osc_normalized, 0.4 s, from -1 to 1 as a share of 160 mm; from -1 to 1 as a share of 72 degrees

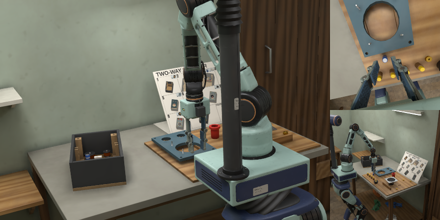R 381 4 82, 0 0 -100, 1 -100 0, 39. Base. Camera -1165 812 796, 87 -39 -31, -43 -90 -7

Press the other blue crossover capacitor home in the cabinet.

[0.001, 0.000, -0.024, 0.000, 0.000, 0.000, 0.44, 0.000, 0.000, 0.000]
